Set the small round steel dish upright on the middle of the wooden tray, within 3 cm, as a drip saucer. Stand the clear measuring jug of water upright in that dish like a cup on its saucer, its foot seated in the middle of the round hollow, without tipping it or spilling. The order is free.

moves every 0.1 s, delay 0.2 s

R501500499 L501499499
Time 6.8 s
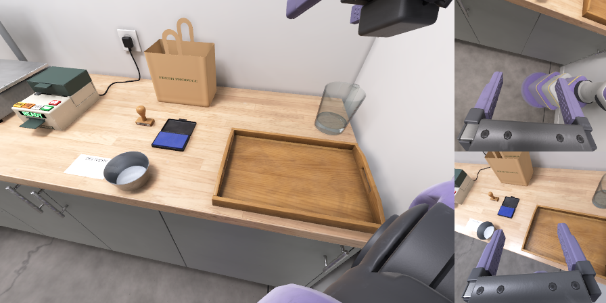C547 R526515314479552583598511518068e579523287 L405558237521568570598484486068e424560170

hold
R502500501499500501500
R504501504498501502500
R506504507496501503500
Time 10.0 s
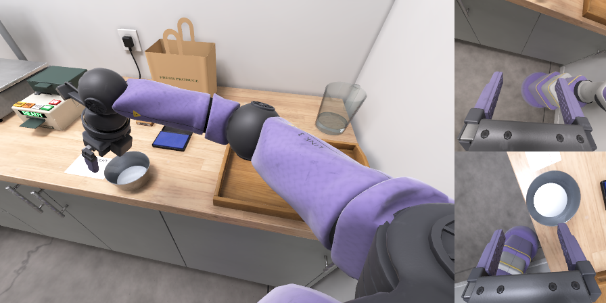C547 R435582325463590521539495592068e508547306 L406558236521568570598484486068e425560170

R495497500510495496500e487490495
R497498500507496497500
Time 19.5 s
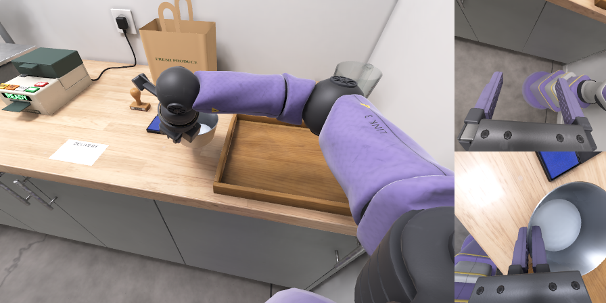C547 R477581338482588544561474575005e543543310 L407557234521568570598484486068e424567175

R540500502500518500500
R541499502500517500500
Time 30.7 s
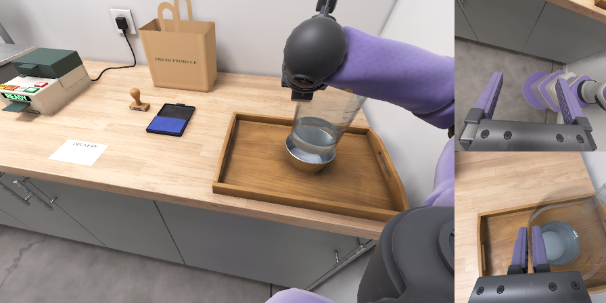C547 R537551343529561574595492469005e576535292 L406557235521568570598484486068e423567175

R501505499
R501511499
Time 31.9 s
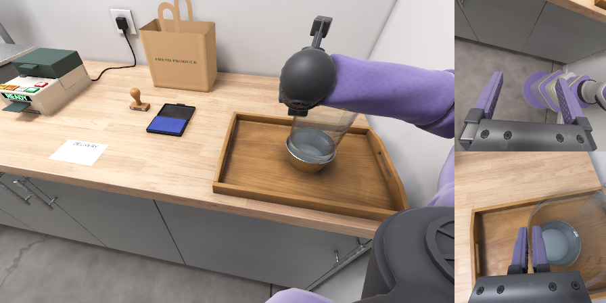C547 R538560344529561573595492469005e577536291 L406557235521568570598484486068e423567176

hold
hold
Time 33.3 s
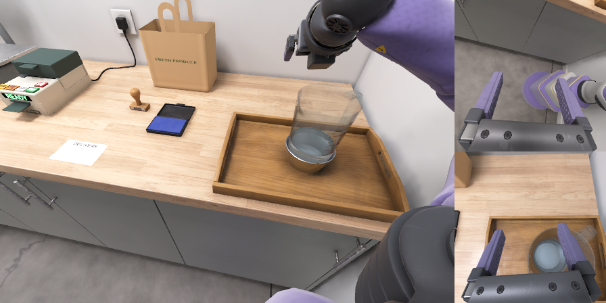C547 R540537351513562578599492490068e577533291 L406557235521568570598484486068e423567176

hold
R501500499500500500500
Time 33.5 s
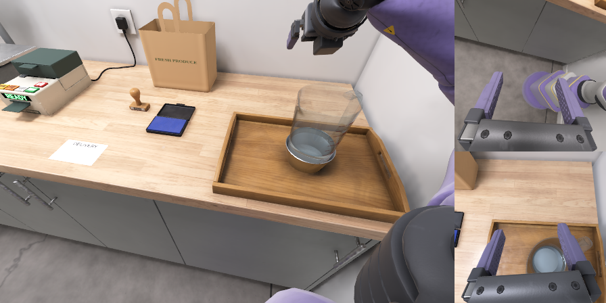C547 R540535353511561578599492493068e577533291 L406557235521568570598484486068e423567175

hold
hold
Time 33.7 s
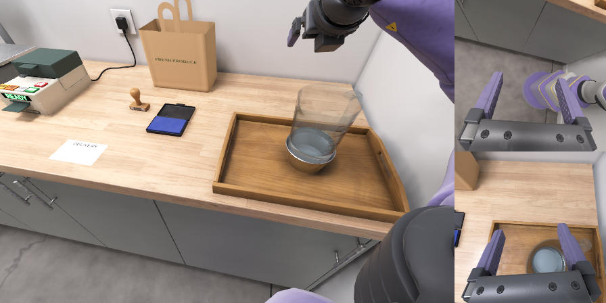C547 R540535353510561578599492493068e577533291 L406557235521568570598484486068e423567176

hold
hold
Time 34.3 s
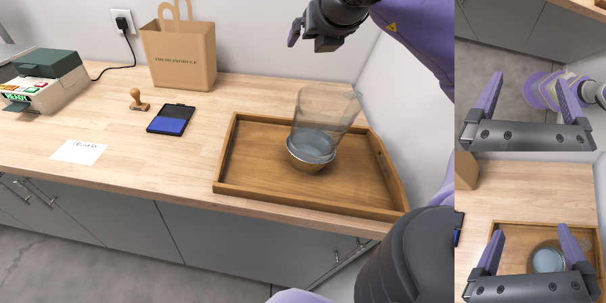C547 R540535353510561578599492493068e577533291 L406557235521568570598484486068e423567176

done
